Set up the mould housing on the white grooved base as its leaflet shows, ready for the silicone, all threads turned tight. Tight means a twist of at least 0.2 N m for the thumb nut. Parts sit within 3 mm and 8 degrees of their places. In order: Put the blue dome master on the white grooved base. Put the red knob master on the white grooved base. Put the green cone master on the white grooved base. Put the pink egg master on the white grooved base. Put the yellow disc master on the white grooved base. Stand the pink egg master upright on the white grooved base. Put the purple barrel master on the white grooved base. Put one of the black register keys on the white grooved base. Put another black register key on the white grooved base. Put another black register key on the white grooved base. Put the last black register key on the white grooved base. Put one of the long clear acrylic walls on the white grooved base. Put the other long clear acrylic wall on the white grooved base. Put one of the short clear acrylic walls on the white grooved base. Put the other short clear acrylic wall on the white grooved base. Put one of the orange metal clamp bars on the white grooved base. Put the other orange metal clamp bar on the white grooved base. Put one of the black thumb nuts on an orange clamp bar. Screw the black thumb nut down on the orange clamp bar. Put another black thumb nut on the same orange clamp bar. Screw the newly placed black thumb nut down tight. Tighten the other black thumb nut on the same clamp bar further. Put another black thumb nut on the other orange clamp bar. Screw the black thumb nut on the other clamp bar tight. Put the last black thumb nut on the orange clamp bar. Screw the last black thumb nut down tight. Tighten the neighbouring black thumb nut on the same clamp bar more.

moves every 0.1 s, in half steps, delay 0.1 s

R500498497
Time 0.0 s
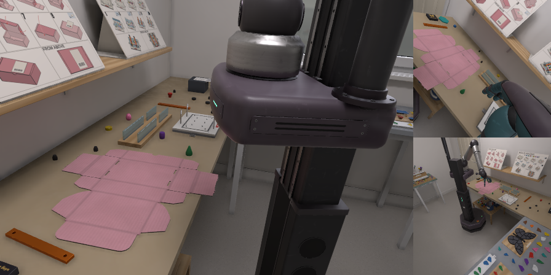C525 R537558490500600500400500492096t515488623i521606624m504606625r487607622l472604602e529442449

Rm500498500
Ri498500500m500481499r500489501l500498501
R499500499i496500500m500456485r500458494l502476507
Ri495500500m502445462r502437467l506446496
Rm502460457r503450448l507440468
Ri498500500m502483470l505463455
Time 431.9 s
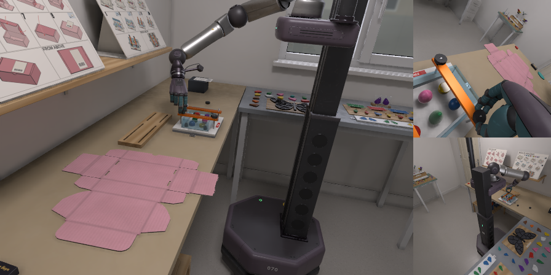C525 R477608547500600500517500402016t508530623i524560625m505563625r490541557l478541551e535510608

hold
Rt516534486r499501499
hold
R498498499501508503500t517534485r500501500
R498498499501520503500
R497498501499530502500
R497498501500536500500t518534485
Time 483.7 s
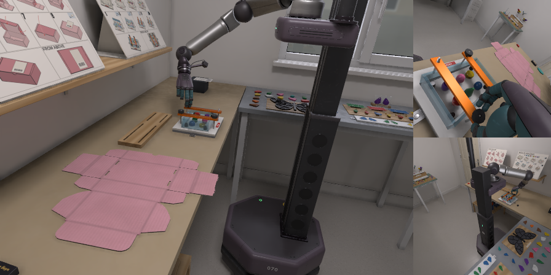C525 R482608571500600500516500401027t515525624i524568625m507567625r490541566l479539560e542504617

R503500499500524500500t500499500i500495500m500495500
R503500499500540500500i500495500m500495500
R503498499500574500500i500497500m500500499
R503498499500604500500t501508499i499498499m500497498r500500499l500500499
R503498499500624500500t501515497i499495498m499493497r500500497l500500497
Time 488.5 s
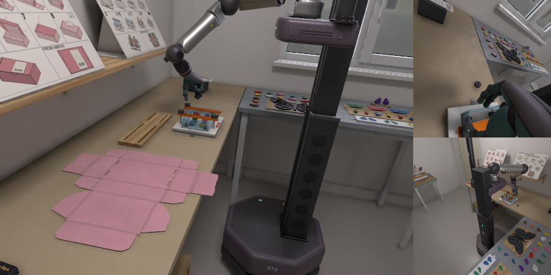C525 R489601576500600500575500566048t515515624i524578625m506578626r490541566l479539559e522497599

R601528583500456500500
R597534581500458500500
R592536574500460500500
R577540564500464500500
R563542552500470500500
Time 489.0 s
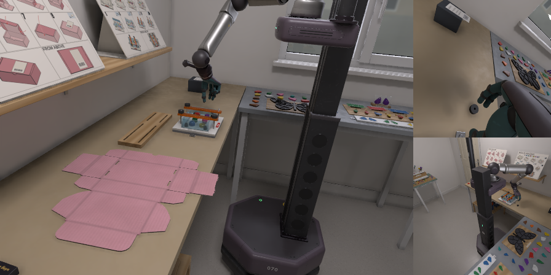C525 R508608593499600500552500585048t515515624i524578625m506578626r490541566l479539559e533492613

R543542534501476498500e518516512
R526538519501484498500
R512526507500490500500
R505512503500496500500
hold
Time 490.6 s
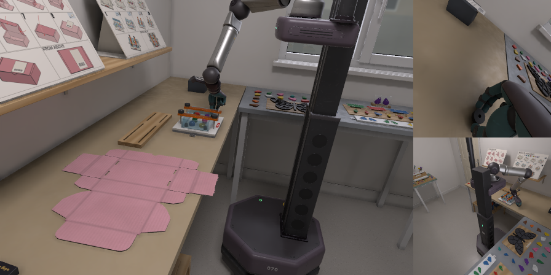C525 R515625599500600500539500592024t515525624i524565626m506563626r490541566l479539559e536502613

Rt500499500i500494500m500499500
Rt500501500i500498500m500499500
Rt500510498i499497499m500496498r500500499l500500499
Rt501519495i498494497m499492496r500500497l500500497
Rt501517496
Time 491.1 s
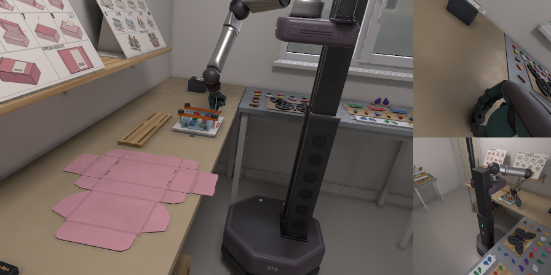C525 R515625599500600500539500592021t515526624i524562626m506562625r490541566l479539559e536502613

R503492499t501516496i499492498m500492497r500500497l501500497
R501476498500498500500t501516496i499492498r500500497
R502456488500494500500m500492497l501501498
R504440471500488500500t501517495i499491497m499491497r500500497l500501498e495458509
R508430447500482500500l500500498e489456503
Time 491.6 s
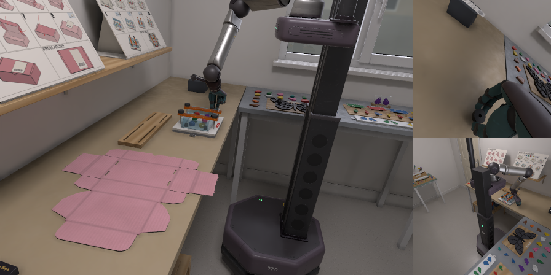C525 R516620597500600500536500593019t515527624i524562626m506561625r490540561l479540554e536498614

R511424424500476500500t501518495r500501497l500500498
R511424406500474500500t501519495i498491497m500490496l500501498
R513428396500472500500t501521493i498490496m500489495r500501498
R514434394500474500500i498489496r500501498l500501499
R513442398500476500500l500501499e459488458
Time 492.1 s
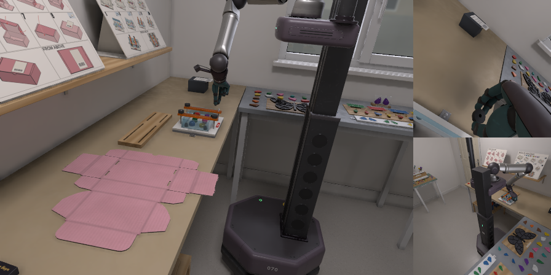C525 R517606581500600500521500598018t515528624i524561625m506561626r490541557l479541552e531491612

R512456409500478500500r499501499e464498461
R511476420500482500500
R509500441500486500500
R505518464500490500500
R503522486
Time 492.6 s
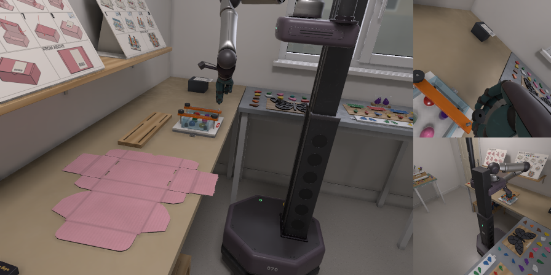C525 R519601564500600500506500600018t515528624i525561625m506561625r490542556l478542551e523492602

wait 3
R502500501
hold
hold
R503504499
R501510498
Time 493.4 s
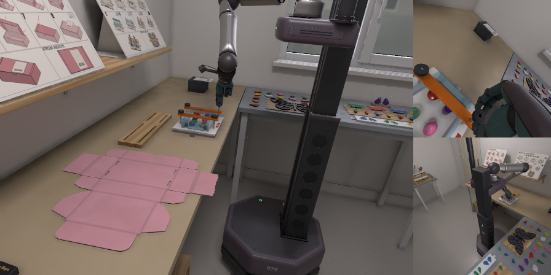C525 R519603563500600500505500600018t515528624i525561625m506561625r490542556l478542551e522493601

R501514498
R500512500
R502508501
R503506504
R501504503
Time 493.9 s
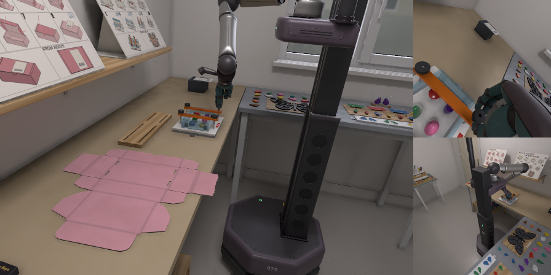C525 R519605563500600500505500600018t515528624i525561625m506561625r490542556l478542551e522495600

R498502499
R499502497
R503502495
R506502497
R510502498
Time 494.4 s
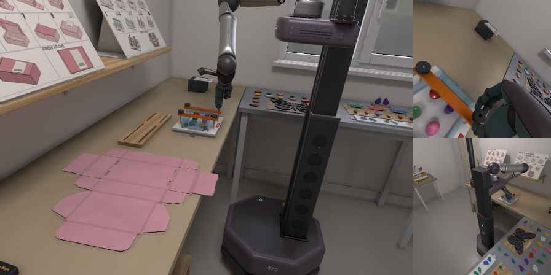C525 R519605563500600500505500600018t515528624i525561625m506561625r490542556l478542551e522495600

R507502504
R502500508
R497500505
R495500502
R498502499
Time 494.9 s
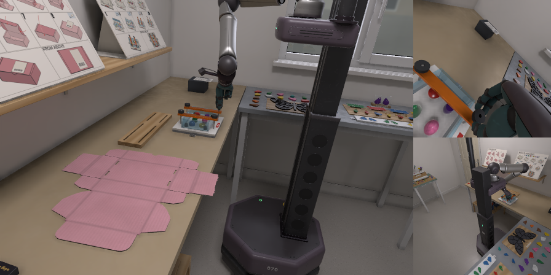C525 R519606563500600500505500600018t515527624i525560625m506560625r490542556l478542551e522495600

R501502498
hold
Rt503522494i497490497r500501499
hold
hold
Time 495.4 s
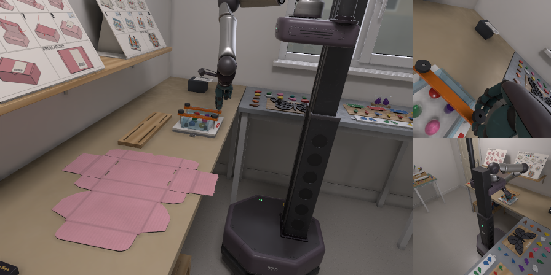C525 R519606563500600500505500600019t515527624i524561625m506561625r490543556l478542551e522496599

hold
R502504501
R502508501
R502510501
R502508501
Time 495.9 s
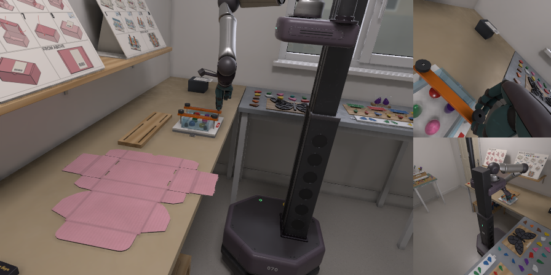C525 R519607563500600500505500600019t516527625i523561626m506560625r490543556l478542551e522496599

R502506501t500522493m500490496
hold
hold
R500500500500512500500
R500500500500526500500e511518508
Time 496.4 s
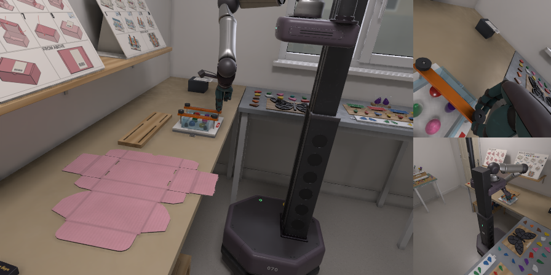C525 R519608563500600500506500600019t516527625i523561625m506561625r490543556l478542551e522497599

R498500499500552500500t501520493i499490496m500491496
R498500499499576502500
R500500500499600502500
R500500500499618502500t504519494i498492497e551548541
R500500500500628500500
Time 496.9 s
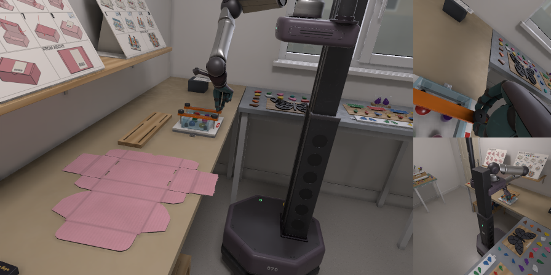C525 R519608563500600500549500587019t513528624i524560625m507562626r490543556l478542551e526501602

R500500500500632500500
R500498500500634500500e559524547
R500498500499630502500t504518495m499489495e559512547
R500498500499608502500e540490540
R498498499499580502500t504518495i498490497
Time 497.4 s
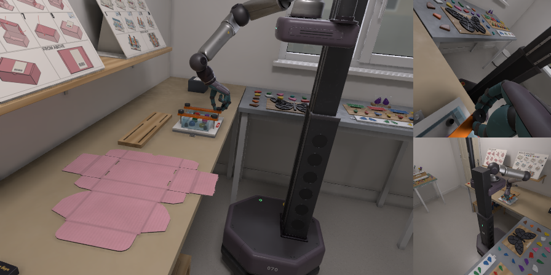C525 R520608563500600500600500505019t514528624i524561625m506562625r490543556l478542551e539509613

R498498499500548500500e514488516
hold
hold
hold
hold
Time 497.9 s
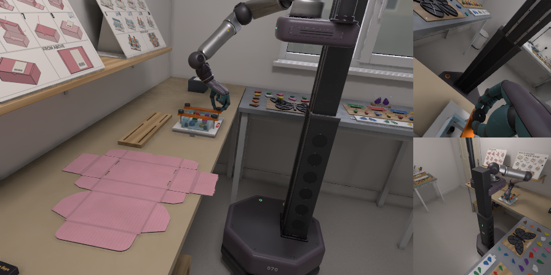C525 R519608563501600500599500485019t516529624i524562626m506562625r490543556l478542551e541507615

R499500502499494502500t501509498i499494498m500494498
R499500502499488502500t500501500i500499500m500499500
R499500502499474502500t500498500i500502500m500502500
R500500500500460500500t500496500i500504500m500504500
R500500500500428500500t500493500i500509500m500509500r500499502l500499501
R502498501502398501500t500495500i500508499m500509499r500497503l501497503
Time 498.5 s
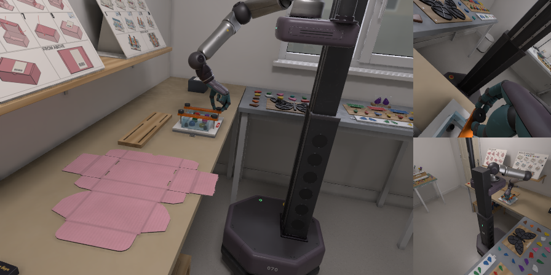C525 R519608563500600500600500496024t516526624i524565626m506565626r490543556l478542551e539506614

R503498499502376501500t499498500i500504499m500505499r500499505l501498505e429466442
R503498499500368500500m500501500r500499503
R501498498500366500500i500499500m500499500r500500502l500500502
R502498501500366500500r500500502l500500502
R503498499502366501500r500500502e449456443
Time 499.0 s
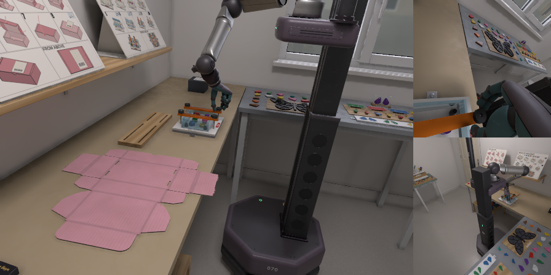C525 R519608563500600499563500578035t515522624i524571625m506572625r490541561l478539556e523497600

R503498499502366501500r500500502
R503498499502366501500r500500502l501500502
R501498498500366500500r500500502e466456453
R500498500500368500500r500500502
R502498501500368500500l500500501
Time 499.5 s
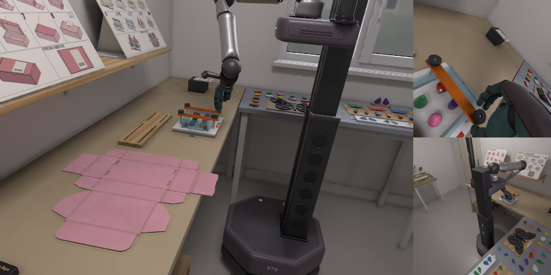C525 R519608563500600500471500596035t515522624i524571625m506572625r490541564l479539559e515488589

R503498499500368500500r500499501
R504498497500366500500
R501498498499366502500e488466480
R503500499499366502500
R503500499497366501500
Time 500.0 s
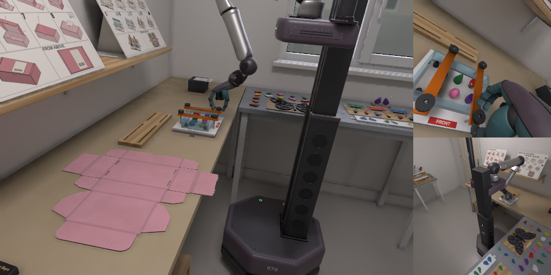C525 R519608563500600501405500531035t515522624i524571625m506572625r490540566l479539559e511480583

R503498499498366499500
R503498499500366500500
R503498499500366500500
R502500501499366502500e486478458
R502500501498366499500
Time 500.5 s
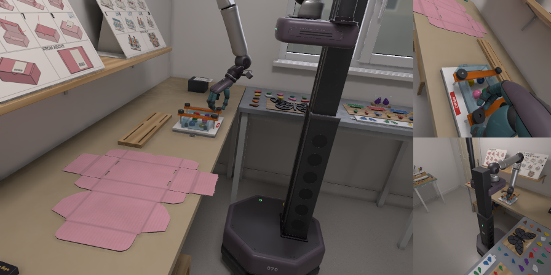C525 R519608562500600500415500447035t515522624i524571625m506572625r490540566l479539559e510474579

R502500501498364499500
R503500499500364500500
R502498501500366500500
R500498500500374500500
R500498500499410497500
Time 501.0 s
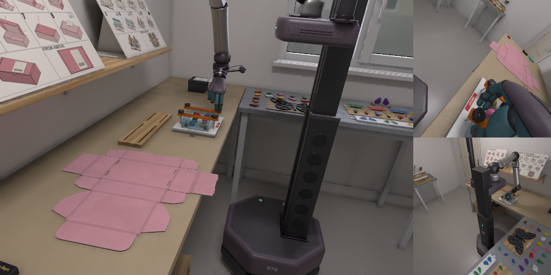C525 R519608563499600500496500400035t515522624i524571625m506572625r490540566l479539559e506474564

R503500499499450497500
hold
hold
hold
hold
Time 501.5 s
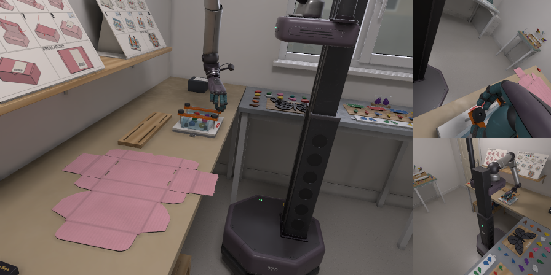C525 R519608563500600500536500407035t515522624i524571625m506572625r490540566l479539559e505476554

R503498499500502500500t500505500i500496500m500496500
R503498499500504500500
R503498499500508500500i500496500m500496500
R503498499500512500500t500504500i500496500m500496500
R504498500500524500500t500504500i500496500m500496500
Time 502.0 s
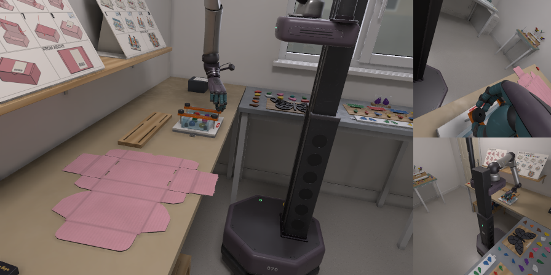C525 R519608562500600500534500406026t515527624i524567625m506568625r490540566l479539559e505476554

R504500500500542500500t500499500i500496500m500496500
R504500500500574500500i500501500m500496500
R504500500500604500500m500495500
R504498502499624502500t501502500i499500500m501500500e519484601
R502498501500634500500t501510498i499496499m500498499r500500499l500500499
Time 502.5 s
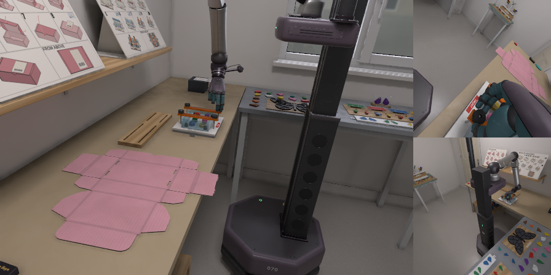C525 R519608562500600500479500402024t514525625i524565625m506563626r490540566l479539559e507473568

R502498501500636500500t502517496i499492498m500495497r500500497l501500497
R502498501500636500500t503520494i499491498m499491496
R501498498502636501500i499493498r500500497l501501497e517522550
R501498498502636501500i499493498m500491496r500500497
R501498498502638501500l500500498
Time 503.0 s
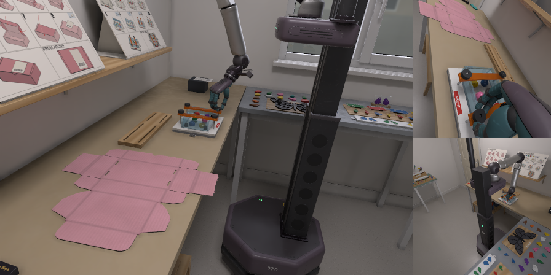C525 R519608562500600499407500463019t513528624i523562625m506562625r490540562l479540556e511476582

R500498500502638501500t504519495m500492497r500500497l500500498
R500498500502636501500l500500498
R500498500502636501500r500501497l500501498
R500498500500636500500
R500498500500638500500e517544527
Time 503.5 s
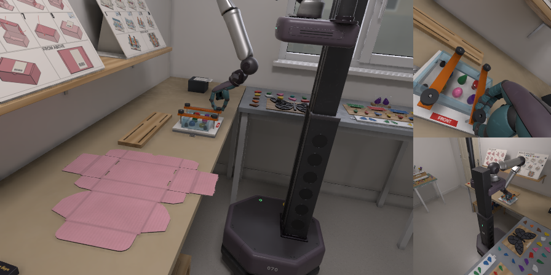C525 R519608562500600500417500556019t513528624i524561625m506563625r490541558l478540552e513484587

R500498500500638500500t505519494r500501499l500501499
R500498500501638498500e529550543
R500498500501636498500
R500498500500636500500t506518495m499491496r499501499l500501499
R500498500500636500500
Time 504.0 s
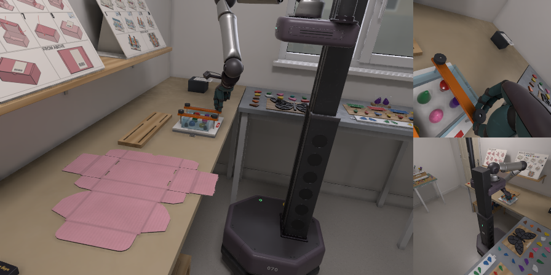C525 R519608563500600500501500600019t514529624i524562625m506563625r490542557l478542551e519493595

R500498500500638500500e547548552
R500498500500638500500
R500498500500634500500
R500498500500610500500t502517494i498491497r500501500e555538550
R500498500500580500500
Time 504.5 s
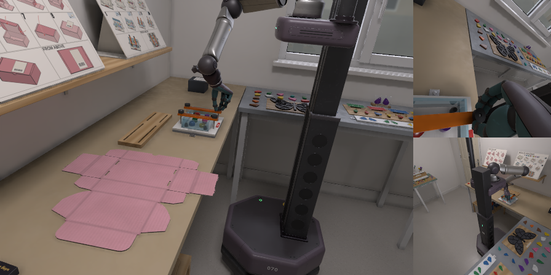C525 R519608562500600500582500557019t515529624i524563625m505562625r490542556l478542551e529502605

R502498501500546500500t502515496m500492497
Rt502511497i499493498m501494497
hold
Rt502512497m500494498
hold
hold
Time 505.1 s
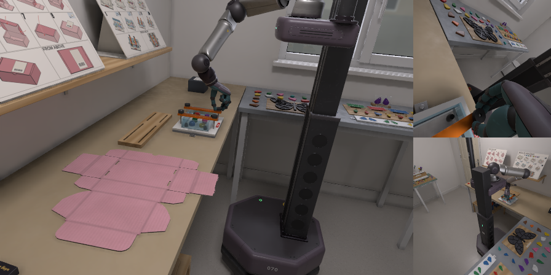C525 R519608563500600500592500539020t515528624i524563625m506563625r490543556l478542551e532505608

R500498500500494500500t501506499i500497500m500497499
R500498500500486500500t501500500i500501500m501500500
R500498500500474500500t500498500i500502500m500502500
R502498501500460500500t500496500i500504500m500504500
R502498501500428500500t500494500i500506500m500507500r500499502l500499501
R502500501500394500500t500496500m500507500r500498504l501498505e453466457
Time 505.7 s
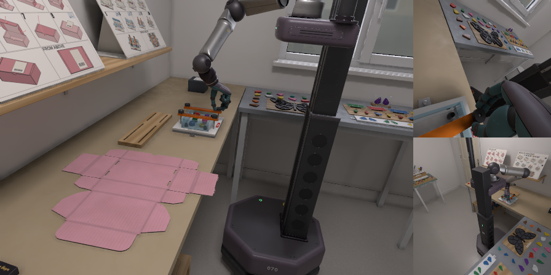C525 R519608563500600500586500550025t515526624i524566625m506566626r490543556l478542551e530504607

R503500499500370500500m500504500r500499503l500499503
R503498499500362500500r500499506l501498505
R503498499500360500500l500500503e451448447
R503498499500360500500r500499505l500500502
R503498499500360500500r500500502l500500502e464450453
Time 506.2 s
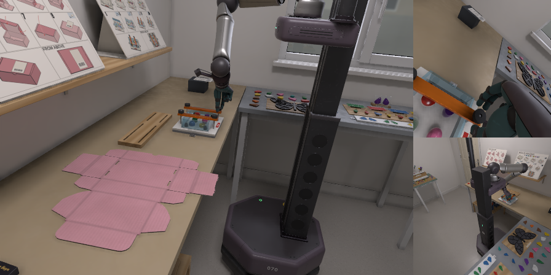C525 R519608563500600500507500600034t515522624i524571625m506572626r490541564l478540557e518493595

R503498499499360502500r500500502
R503498499499360502500
R503498499499360502500l501500501e480458465
R501498498500360500500
R501498498500360500500l501499501
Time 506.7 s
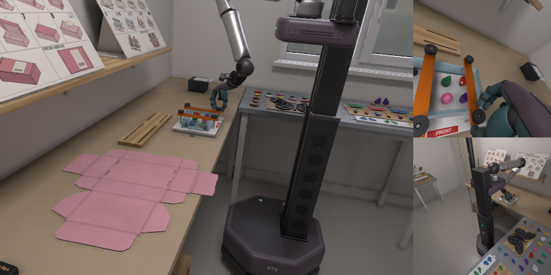C525 R519608563500600500419500559035t515522624i524571625m506572626r490540566l478540559e513483586

R503498499499358502500
R503498499499358502500
R504498500499358502500
R503498499500360500500
R502500501500360500500
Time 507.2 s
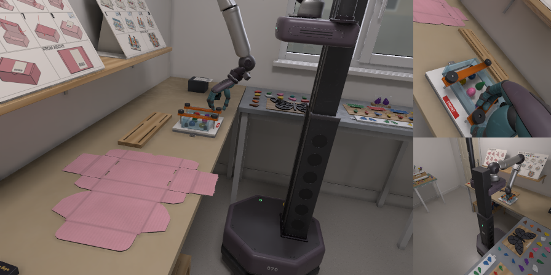C525 R519608562500600500408500462035t515522624i524571625m506572626r490540566l479539560e511475581

R502500501500358500500e484484446
R502500501498358499500
R500498500498358499500
R500498500498360499500
R501500498499366497500
